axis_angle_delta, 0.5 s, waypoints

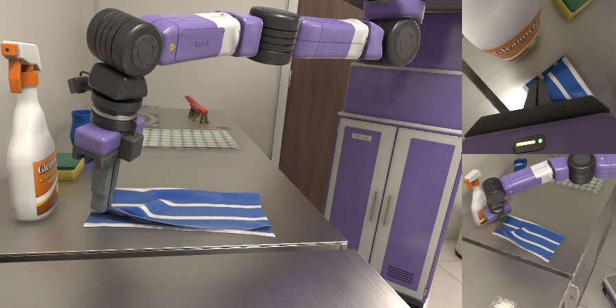R 997 -251 927, -2 -26 -97, -95 -30 10, 2. Camera 1330 209 1182, -81 -52 -28, -56 82 8

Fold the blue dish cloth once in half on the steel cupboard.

position: -0.4 0.1 1.2; rotation: -0.81 -0.56 0.18 0.1; gripper: 0.3
